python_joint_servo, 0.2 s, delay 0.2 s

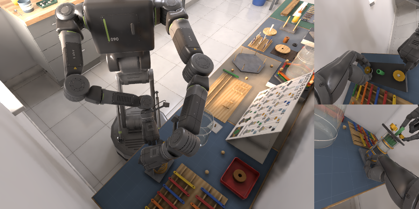R joints 67 -1 -116 84 -165 71 -71, 437 108 10, 20 3 -98, 97 14 20, 0, tips 32 78 95, 29 110 121, 6 40 64, -10 37 59, -22 37 54. L joints 76 15 -74 39 108 -77 -77, 588 87 170, 0 0 -100, 8 100 0, 19, tips 14 -30 124, 24 -63 125, 6 -63 125, -10 -43 56, -22 -42 51. Torso joints 378. Base. Camera 865 92 893, -61 4 -79, 9 100 -2
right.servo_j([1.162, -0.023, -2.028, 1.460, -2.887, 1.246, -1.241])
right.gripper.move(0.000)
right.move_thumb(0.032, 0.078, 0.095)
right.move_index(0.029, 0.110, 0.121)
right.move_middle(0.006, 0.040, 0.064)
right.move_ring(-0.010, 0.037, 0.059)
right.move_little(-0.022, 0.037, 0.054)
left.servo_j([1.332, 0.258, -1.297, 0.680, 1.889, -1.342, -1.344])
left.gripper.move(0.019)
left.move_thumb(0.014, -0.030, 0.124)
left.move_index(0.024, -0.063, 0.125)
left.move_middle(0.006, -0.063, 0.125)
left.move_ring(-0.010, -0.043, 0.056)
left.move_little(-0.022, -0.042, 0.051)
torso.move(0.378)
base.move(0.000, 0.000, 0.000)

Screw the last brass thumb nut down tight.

right.servo_j([1.159, -0.025, -2.026, 1.447, -2.859, 1.233, -1.259])
right.move_thumb(0.032, 0.078, 0.094)
right.move_index(0.028, 0.100, 0.124)
right.move_middle(0.005, 0.040, 0.065)
right.move_ring(-0.010, 0.038, 0.059)
right.move_little(-0.022, 0.038, 0.055)
left.servo_j([1.311, 0.339, -1.306, 0.843, 1.847, -1.221, -1.130])
left.gripper.move(0.017)
left.move_thumb(0.015, -0.029, 0.124)
left.move_index(0.024, -0.064, 0.125)
left.move_middle(0.006, -0.064, 0.125)
left.move_ring(-0.011, -0.043, 0.056)
left.move_little(-0.021, -0.041, 0.051)
